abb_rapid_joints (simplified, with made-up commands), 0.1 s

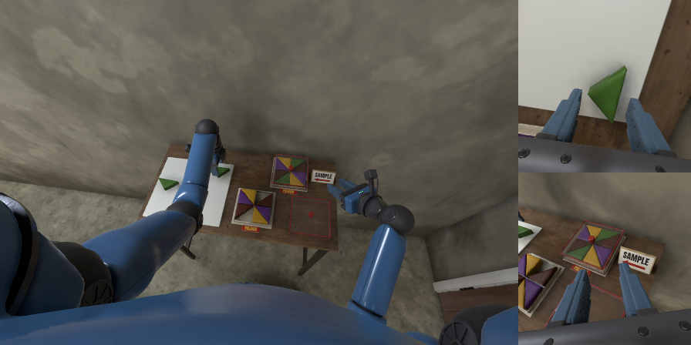R joints 17 -12 123 41 -73 132, 491 -198 194, 69 44 -58, 54 -84 0, 38. L joints 4 27 67 0 -94 -94, 594 251 62, 0 0 -100, 100 0 0, 56. Torso joints 743. Base. Camera 99 9 855, 53 7 -85, 13 -99 0
T_ROB_R: MoveAbsJ [17.5,-12.2,122.9,40.9,-73.4,131.7], v10, fine, tool0;
T_ROB_R: g_MoveTo 37.6;
T_ROB_L: MoveAbsJ [3.8,26.7,67.4,-0.1,-94.1,-94.0], v10, fine, tool0;
T_ROB_L: g_MoveTo 56.3;
Set_torso [743.4];
Set_base [0.0,0.0,0.0];

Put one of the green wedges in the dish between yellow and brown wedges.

T_ROB_L: MoveAbsJ [3.7,26.8,66.1,-0.1,-92.9,-93.9], v60, fine, tool0;
Set_base [-0.1,0.1,0.0];
